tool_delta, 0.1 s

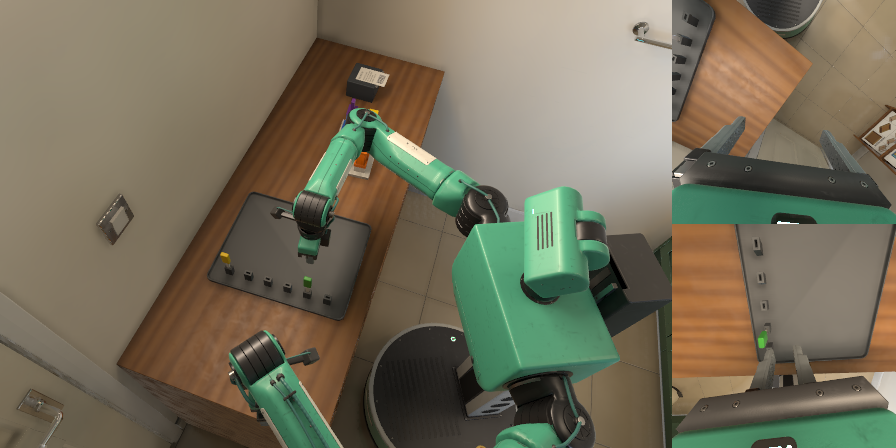R -2 1052 591, 1 100 1, 18 -1 98, 27. L -84 961 224, 0 100 0, 11 0 -99, 110. Base. Camera 2052, 5 84 55, 100 -6 0

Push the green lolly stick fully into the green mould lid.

R500464511501501510500 L500500499
